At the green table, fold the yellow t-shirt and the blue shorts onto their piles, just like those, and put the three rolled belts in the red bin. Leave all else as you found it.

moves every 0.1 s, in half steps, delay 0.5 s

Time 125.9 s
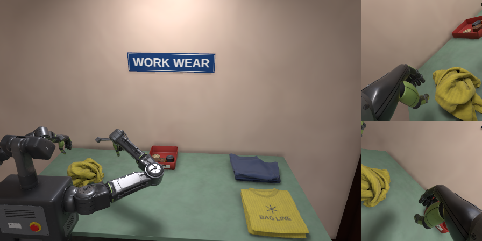C521 R407693603498598520485480597031t515524624i521569625m504570625r488570622l473572609e467678523 L327693609506598520473521406031t515476624i521430626m504430625r488430622l472428609e250679554

hold
hold
Rt500496500i500504500m500504500r500504500l500504500 L501498494500502500500t500503500i500497500m500496500r500497500l500496500
R500500497t500493500i500507500m500507500r500507500l500507500 L501498489500506500500t500507500i500493500m500493500r500493500l500493500
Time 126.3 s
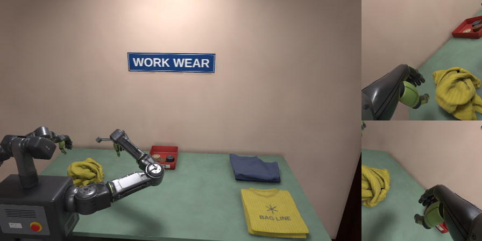C521 R407693603497598520485480597031t515524624i521569625m504570625r488570622l473572609e467678523 L328693609506598520473521406031t515476624i521430626m504430625r488430622l472428609e250679554

R500500497500498500500m500506500 L500498484498508501500t500506500
R500500497 L502500483498510501500
R500502497499498498500 L502500480498512501500
R503504497499496498500 L504502476498514501500
R503504497 L505502475498518501500
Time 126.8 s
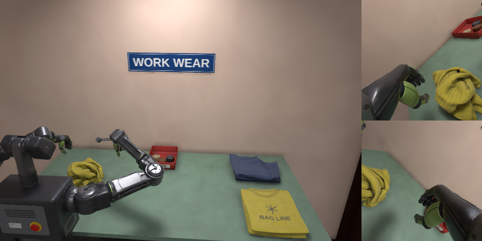C521 R407693603497598520485480597034t515522624i521571625m504572625r488572622l473574609e467678523 L328693609506598520472521406034t515477624i521429626m504428625r488428622l472426609e250679554

R503504497498496501500 L507504474498520501500
R502504496497496500500 L507508474497522503500
R503504497499496498500 L508510472497522503500
R503506497499496498500 L508510475497522503500
